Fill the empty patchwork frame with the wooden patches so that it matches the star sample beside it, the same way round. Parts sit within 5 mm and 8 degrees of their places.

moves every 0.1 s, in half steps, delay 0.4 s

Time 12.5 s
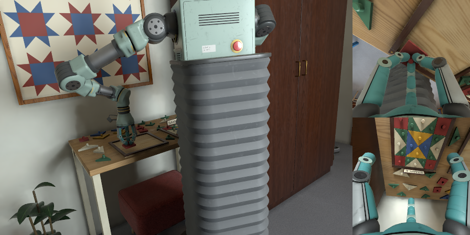C516 R507561612500600500402500482142t500418647i571541647m429541647e564527579 L430604529500600500481500598007t500511646i510494647m490494646e398515474

L502530500
L502524498
L502518498
L500512496
L502510494
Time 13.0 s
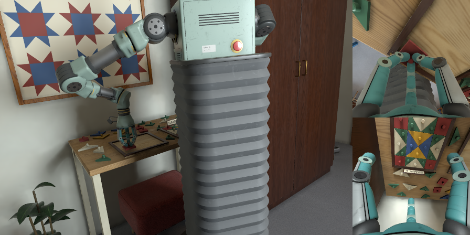C516 R507561612500600500402500482142t500418647i571541647m429541647e564527579 L430607529500600500480500598007t500511646i511495647m490494647e399517474

L500506494
L502504494
hold
Li488506493m510505494
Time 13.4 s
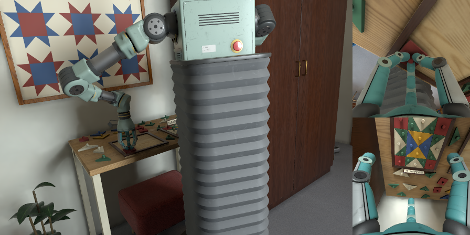C516 R507561612500600500402500482142t500418647i571541647m429541647e564527579 L430611529500600500480500598007t500511646i511495647m490494647e400520474

hold
hold
L500490496
L502478496
L502464496
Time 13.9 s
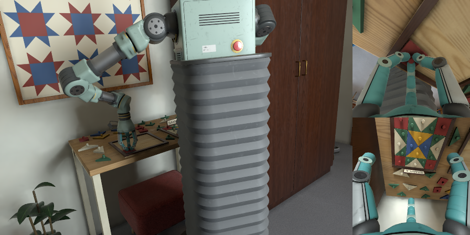C516 R507561612500600500402500482142t500418647i571541647m429541647e564527579 L430612529500600500480500598007t500511646i510495646m490494646e400520474

L502456498
L502462498
L502472500
L502484500
hold
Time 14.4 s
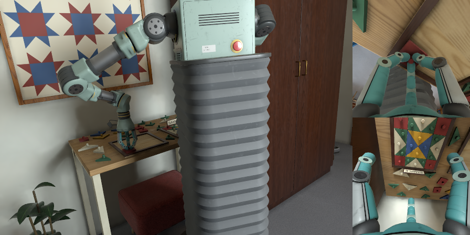C516 R507561612500600500402500482142t500418647i571541647m429541647e564527579 L429610528500600500480500598007t500511646i510494646m490494646e399518473

hold
L502496498
hold
hold
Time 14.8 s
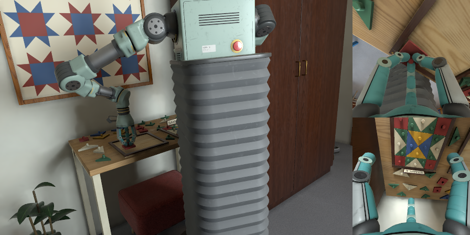C516 R507561612500600500402500482142t500418647i571541647m429541647e564527579 L429605528500600500480500598007t500511646i510494646m490494646e398515474

L502498500
L504504502
L504508504500498500500
L504510504
L504510504
L504510502
L504512500
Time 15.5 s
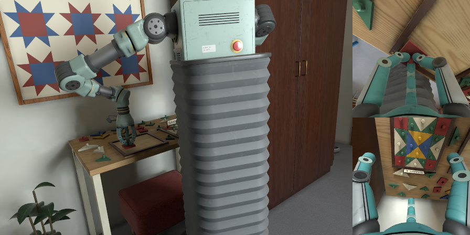C516 R507561612500600500402500482142t500418647i571541647m429541647e564527579 L430605529500600500480500598007t500511646i510494646m490494646e398516474

L502512498
L502512498
L500512496
L500512496
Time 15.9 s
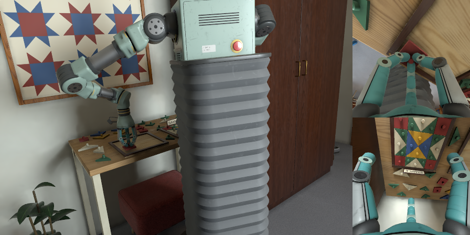C516 R507561612500600500402500482142t500418647i571541647m429541647e564527579 L430607530501600499479501598007t500511646i510494646m490494646e399517474

L500510494
L502508492
L500504492
L500502492
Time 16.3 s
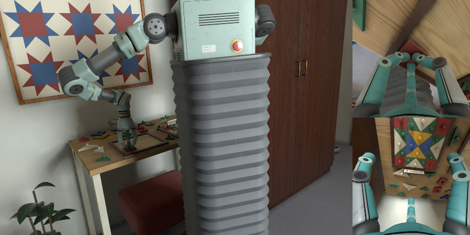C516 R507561612500600500402500482142t500418647i571541647m429541647e564527579 L430609530500600500479500598007t500511646i510494646m490494646e400519474

hold
hold
hold
L502498498
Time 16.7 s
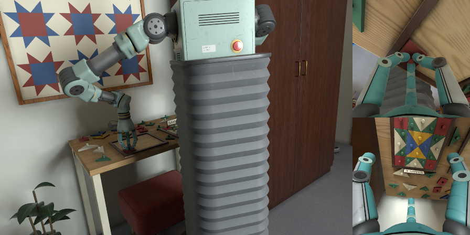C516 R507561612500600500402500482142t500418647i571541647m429541647e564527579 L430611529501600500479501598007t500511646i510494646m490494646e400520474

L502500498t500494497i491505495m508504496
Lt500498499i497502499m503502499
L504498498t500501500i501500500m499500500
Lt500502500i502499500m498499500
L502498500t500503500i503498500m497498500
